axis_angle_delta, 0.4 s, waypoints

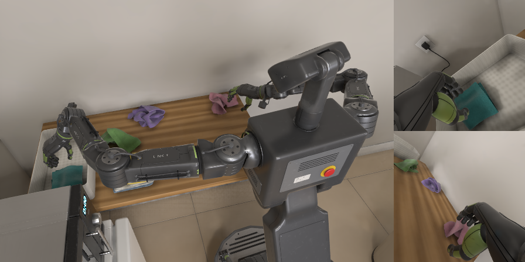R 481 -4 1020, 32 27 -91, 69 59 41, 57, tips 15 11 124, 21 83 126, 4 83 126, -12 83 122, -28 85 109. L 385 753 1037, -1 0 -100, -6 -100 0, 33, tips 15 -22 125, 21 -70 126, 4 -70 126, -13 -71 122, -28 -78 109. Base. Camera -444 442 1863, 68 -19 -71, -29 -95 -3

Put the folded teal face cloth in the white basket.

right thumb: 0.0 -0.1 0.0; middle: 0.0 0.0 0.0; ring: -0.1 0.0 0.0; little: 0.0 0.0 0.0
left position: -0.4 0.9 -2.2; rotation: -0.11 0.07 0.99 1.3; gripper: 1.5; thumb: 0.0 -0.8 0.0; index: 0.0 1.0 0.0; middle: 0.0 0.9 0.0; ring: 0.0 0.8 0.0; little: 0.0 1.3 0.0
base: 0.0 0.0 0.0
